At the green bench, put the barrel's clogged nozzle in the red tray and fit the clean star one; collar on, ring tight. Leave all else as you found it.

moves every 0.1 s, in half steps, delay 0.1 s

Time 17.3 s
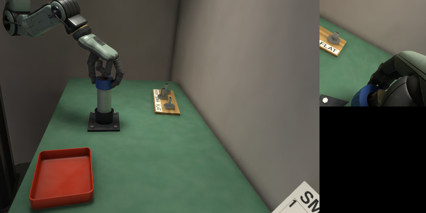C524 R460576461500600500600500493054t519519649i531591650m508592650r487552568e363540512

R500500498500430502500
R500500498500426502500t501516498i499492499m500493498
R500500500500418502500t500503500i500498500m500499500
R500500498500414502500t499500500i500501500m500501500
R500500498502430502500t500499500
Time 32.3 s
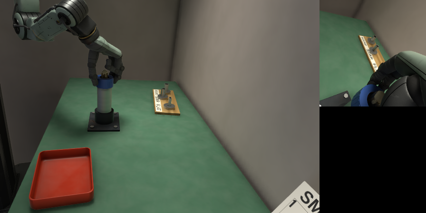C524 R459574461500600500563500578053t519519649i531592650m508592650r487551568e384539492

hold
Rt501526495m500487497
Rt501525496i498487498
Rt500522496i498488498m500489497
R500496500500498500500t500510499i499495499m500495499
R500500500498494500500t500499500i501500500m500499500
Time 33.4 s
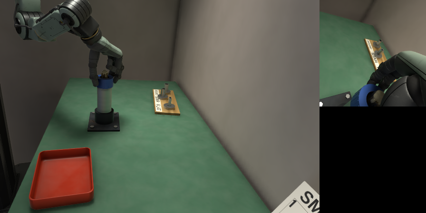C524 R460574461500600500566500575058t519517649i532594650m508594650r487551568e384539493

R498500500500576500500t500494500i499507500m500506500r500498506
R498500502500586500500t500496500i500504500r500499506
R498500502500582498500i500501500r500499507
R498500502500576498500r500499506
R500500500498570498500t500501500r500499505
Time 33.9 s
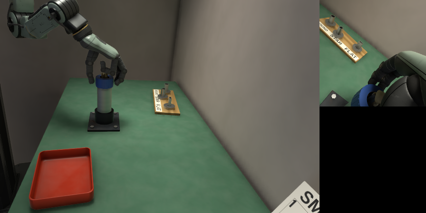C524 R459574461500600501600500509069t519512649i531600650m508600650r487549576e368541508

R500500500498562500500
R498500500500556500500
R500500500500556498500r500500501
R500500500498556498500
R500502502498554500500
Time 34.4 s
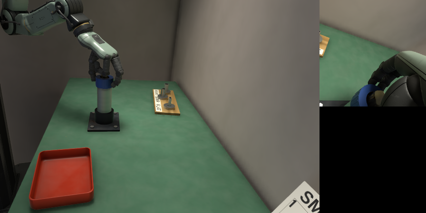C524 R459574461500600500589500454068t519512649i531600650m508600650r487548580e359540513

R500502502500554500500
R500500500500554500500
R500500500500556500500
R500500500500558500500
R500500500500560502500
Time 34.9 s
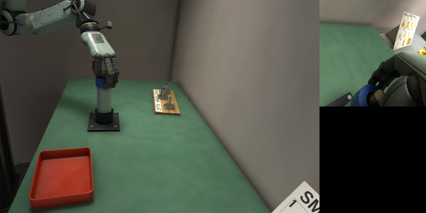C524 R459575461501600500557500418068t519512649i531600650m508600650r487548580e358540510

R502500502500564502500
R502500502500572502500
R502500500500578502500m500499500
R502500500500568502500t500503500i500496500m500495500
R500500500500548502500t500507500i500493500m500492500
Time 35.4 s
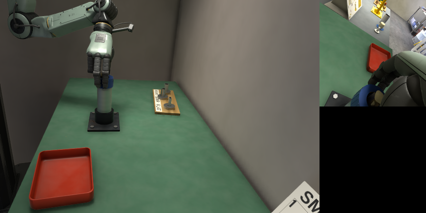C524 R460574461501600499489499401067t519513649i531599650m508599650r487548580e376541504

R498500500500516502500t500510500i500490500m500494500
R498500500502484502500t500504500i500495500m500494500
R500500500502454500500t500501499i500499499m500498499
R500500500500430500500t501517497i499492498m500491497r500500498
R498500500500422500500t502534493i498484497m500484495r500500496
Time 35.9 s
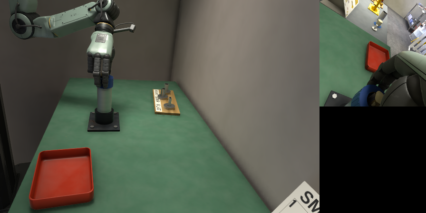C524 R459575461500600500512500401056t520517649i531592650m508592650r487548579e370541505

R498498500500426498500t503542489i498480496m500480494
R500498500500434498500r500500496
R500498500500438498500t502541488i498478496m500478494r500500497
R500498500500440498500t501539489i498479496m500479494r500500497
R500498500500444498500t501536491i498481497m500481495r500501497
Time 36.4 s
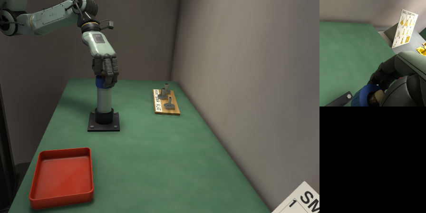C524 R459575461499600500569500427053t521520649i531592650m508591650r487549573e358540510

R500498500500446498500t500531493i498484497m500484496r500501497
R500498500500446500500t500524495i498487498m500487497r500501497
R500498500500446500500t499519497i499490499m500489498r500501497
R500498500500444500500t499515498i499491499m500491498r500501497
R500498500500444500500t499514498i499492499
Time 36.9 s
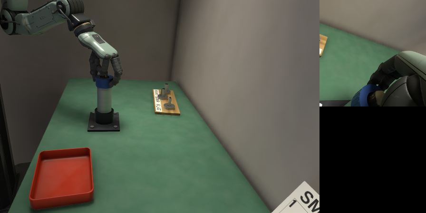C524 R460574461500600500596500472054t519518649i531592650m508592650r487550569e361540512

R500498500500444500500t500517498i499491499m500490498r500501499
R498498498500438500500t501522496i498489498m500488497
R498498498502430500500t501526495i498487498m500486496
R500498500500426502500t501526495
R500498500500418502500t501527495
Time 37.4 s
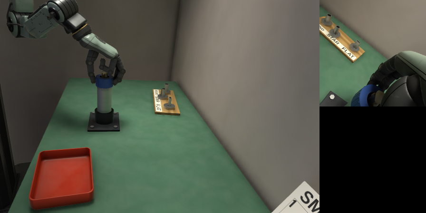C524 R459574461501600500596499527054t519519649i531591650m508592650r487551568e370541507

R500498500500412502500
R500496498500426502500
R500496500502448502500
R500496500500470502500
R500498500
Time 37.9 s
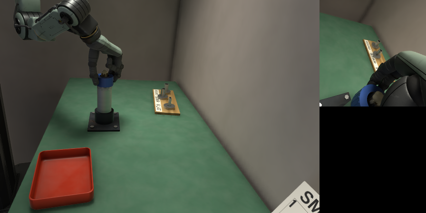C524 R460573461501600500559500581053t519519649i531591650m508592650r487551568e386539491

hold
hold
R500490500500506500500
R500478500500512500500
R498462500500520500500
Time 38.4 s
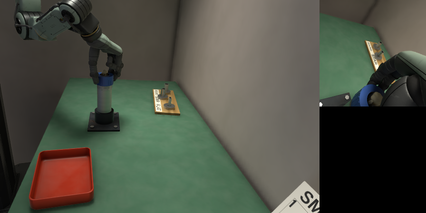C524 R460572461500600500561500579053t519519649i531591650m508592650r487551568e386539491

R498448502500528500500
R500446502500530500500
R503452503500526500500
R511460522502522502500
R521470547502520502500
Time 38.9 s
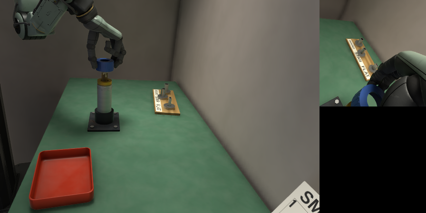C524 R460558462500600500579500562053t519519649i531591650m508592650r487551568e384539493

R530492569500522500500
R535516584500526500500
R536536586500526498500
R532554581500526498500
R528570570502526498500
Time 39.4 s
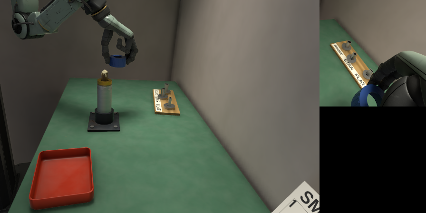C524 R469561483499600500591501542053t519519649i531591650m508592650r487551568e377541502

R525582556502526498500
R519592547500526498500
R515598538500526498500
R510600526500526498500
R506602519500526498500
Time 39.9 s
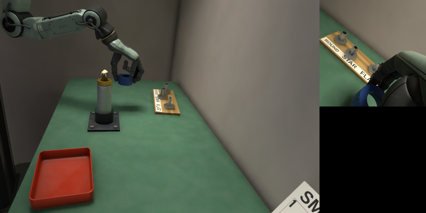C524 R475588497499600500599501515053t519519649i531591650m508592650r487551568e363540507

R505602511500526498500
R501594506500524498500t501520497i499490499m500490498
R498574502500520498500t500507499i500497499m500496499
R498552500500514498500t500499500i500501500m500501500
R498534500500508498500
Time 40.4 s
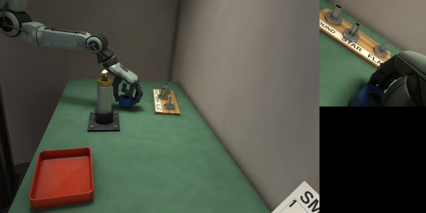C524 R476609499499600500600501496055t519518649i531592650m508592650r487551568e361540506

R498520498i500501500m500501500
R500508498t500499500i500501500m500501500
Rt500498500i500503500m500503500
Rt500494500i499507500m500507500r500499503
Rt500493500i499508500m500508500r500498507
